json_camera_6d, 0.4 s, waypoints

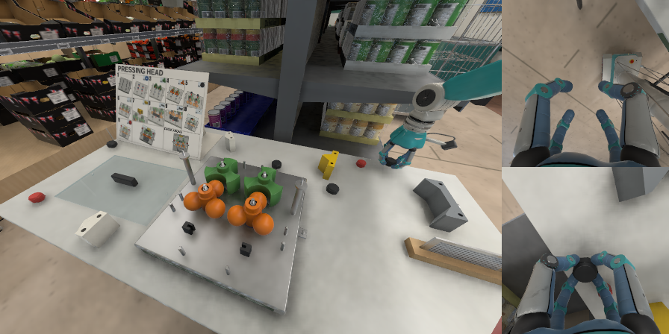R 473 -18 567, 0 75 66, -100 2 -3, 27, tips 0 -20 122, 20 0 122, 0 21 122, -21 0 122. L -464 212 77, 0 74 68, 39 -62 68, 54, tips 0 34 123, 33 0 123, 0 -34 123, -33 0 123. Base. Head -25 42. Camera 1223, 0 -74 -67
{"right": {"position": [0.473, -0.018, 0.567], "rotation": [0.035, 0.663, -0.748, -0.999, 0.024, -0.026], "gripper": 0.027, "thumb": [0.000, -0.020, 0.122], "index": [0.020, 0.000, 0.122], "middle": [0.000, 0.021, 0.122], "ring": [-0.021, 0.000, 0.122]}, "left": {"position": [-0.464, 0.212, 0.077], "rotation": [-0.922, -0.263, 0.283, 0.387, -0.623, 0.680], "gripper": 0.054, "thumb": [0.000, 0.034, 0.123], "index": [0.033, 0.000, 0.123], "middle": [0.000, -0.034, 0.123], "ring": [-0.033, 0.000, 0.123]}, "base": [0.000, 0.000, 0.000], "head": [-0.436, 0.731]}

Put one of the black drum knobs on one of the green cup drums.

{"right": {"position": [0.399, -0.020, 0.530], "rotation": [0.421, 0.600, -0.680, -0.907, 0.277, -0.317], "gripper": 0.013, "thumb": [0.000, -0.004, 0.114], "index": [-0.004, 0.000, 0.109], "middle": [0.000, -0.002, 0.109], "ring": [0.003, 0.000, 0.109]}, "left": {"position": [-0.464, 0.212, 0.077], "rotation": [-0.922, -0.263, 0.283, 0.387, -0.623, 0.680], "gripper": 0.054, "thumb": [0.000, 0.033, 0.123], "index": [0.033, 0.000, 0.123], "middle": [0.000, -0.033, 0.123], "ring": [-0.033, 0.000, 0.123]}, "base": [0.000, 0.000, 0.000], "head": [-0.434, 0.732]}
